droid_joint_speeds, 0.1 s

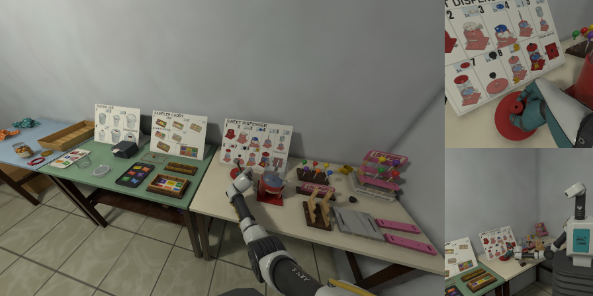R joints 31 2 52 -41 -37 114, 681 -312 25, 70 19 -69, 26 -97 0, 15, tips 16 25 124, 16 66 125, 7 43 66, -10 40 59, -21 40 54. Torso joints 364. Base. Camera 90 -27 681, 78 -22 -59, -27 -96 1

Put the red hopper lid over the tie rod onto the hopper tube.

[0.00, 0.00, 0.00, 0.00, 0.00, 0.00, 1.00, 0.000, 0.000, 0.000, 0.000, 0.000, 0.000, 0.000, 0.010, -0.005, 0.002, 0.009, -0.014, 0.000, 0.000, 0.000, 0.000, 0.000, 0.000, 0.00]
